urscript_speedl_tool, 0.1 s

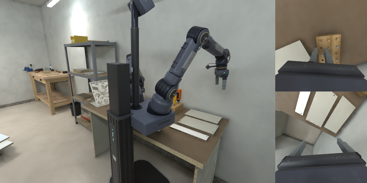R 600 241 988, 13 99 5, 14 -7 99, 110. L 36 535 1609, 0 100 0, -35 0 94, 22. Base. Camera 597, 0 27 96, 100 1 0

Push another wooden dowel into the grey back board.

speedl(in_tool([0.000, 0.000, 0.000, 0.00, 0.00, 0.00]), a=5) # right
rq_move(0) # right
speedl(in_tool([0.001, 0.009, 0.055, 0.00, 0.00, 0.00]), a=5) # left
rq_move(204) # left
set_base([0.000, 0.000, 0.00])
